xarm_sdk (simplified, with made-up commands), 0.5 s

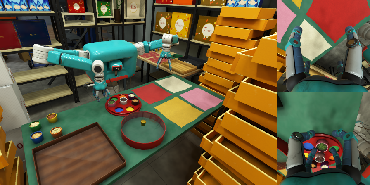R 380 -263 101, 0 1 -100, -64 76 1, 62, tips 0 -38 123, 37 0 123, 0 38 123, -37 0 123. L 381 290 210, 0 0 -100, 0 -100 0, 126, tips 0 73 123, 73 0 123, 0 -73 123, -73 0 123. Base. Camera 1176 -560 648, -68 52 -52, 59 81 4
right.set_servo_cartesian([380.4, -262.7, 100.9, 179.7, 0.1, -139.9])
right.set_gripper_position(416)
right.move_thumb(0.0, -37.5, 123.2)
right.move_index(37.4, 0.0, 123.2)
right.move_middle(0.0, 37.6, 123.2)
right.move_ring(-37.4, 0.0, 122.9)
left.set_servo_cartesian([381.4, 290.0, 209.6, -179.8, 0.3, 0.1])
left.set_gripper_position(850)
left.move_thumb(0.0, 72.7, 123.1)
left.move_index(72.8, 0.0, 123.1)
left.move_middle(0.0, -72.8, 123.1)
left.move_ring(-72.8, 0.0, 123.1)
base.move(0.0, 0.0, 0.0)

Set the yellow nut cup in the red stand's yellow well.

right.set_servo_cartesian([359.9, -361.4, 100.7, 179.7, -0.1, -139.9])
right.set_gripper_position(417)
right.move_thumb(0.0, -37.3, 123.2)
right.move_index(37.7, 0.0, 123.3)
right.move_middle(0.0, 37.4, 123.2)
right.move_ring(-37.6, 0.0, 122.9)
left.set_servo_cartesian([381.4, 290.3, 209.4, -179.8, 0.2, 0.1])
base.move(0.3, 0.0, 0.0)
